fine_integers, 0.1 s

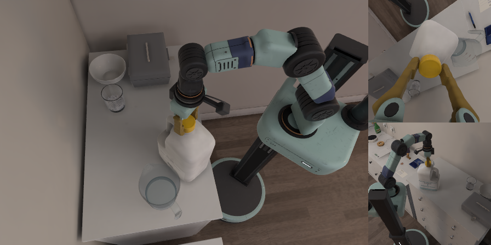R 287 -251 274, 1 0 -100, 100 0 1, 46. Camera 558 -91 832, -42 -25 -87, -58 81 4
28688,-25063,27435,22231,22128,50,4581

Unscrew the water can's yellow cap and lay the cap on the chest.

28594,-25001,27524,22232,22135,47,3597
